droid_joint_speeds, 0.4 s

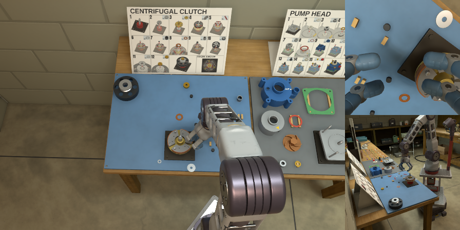R joints 46 5 134 2 42 -121, 554 -249 105, 1 2 -100, 29 96 3, 46, tips 18 -31 131, 18 31 130, -18 31 131, -18 -31 131. Torso joints 346. Base. Camera 400 123 1199, 26 -31 -92, -77 -64 0

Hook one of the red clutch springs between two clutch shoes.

[0.54, 0.15, 0.25, -0.04, -0.42, -0.50, 0.63, 0.000, 0.000, 0.000, 0.000, 0.000, 0.000, 0.000, 0.000, 0.000, 0.000, 0.000, 0.000, 0.000, 0.000, 0.000, 0.000]
